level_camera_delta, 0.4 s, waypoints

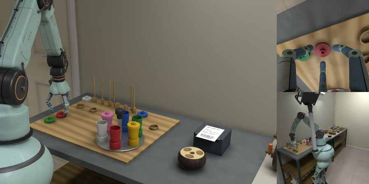R -367 638 1466, 0 100 1, 99 0 15, 61, tips 0 -38 146, 33 19 146, -33 19 146. Base. Camera 683, 0 35 94, 100 -1 0

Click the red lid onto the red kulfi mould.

R500519500500500500486t500509500i492495500m508495500 B500500500
